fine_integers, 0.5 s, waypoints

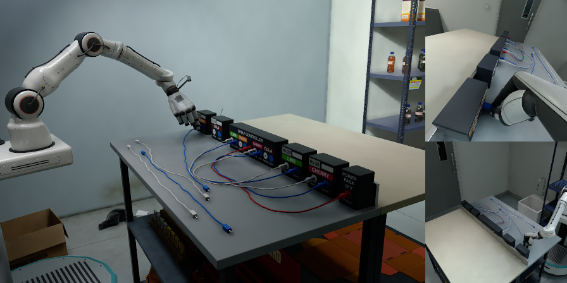R 794 -90 43, 36 -6 -93, -26 -96 -4, 0, tips 18 59 176, 23 79 180, 9 64 89, -14 61 79, -31 59 72. Base. Camera -208 -1604 492, 56 78 -28, 80 -60 -4
79397,-8954,4281,30480,-4241,5894,0,1832,5904,17616,2325,7878,17987,898,6413,8914,-1439,6067,7949,-3131,5899,7179,0,0,0

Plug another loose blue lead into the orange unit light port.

79320,-8970,4210,30546,-3951,6182,0,2096,4904,17650,2308,8174,17802,898,6182,10012,-1397,5640,9004,-3005,5590,8125,47,-5,4
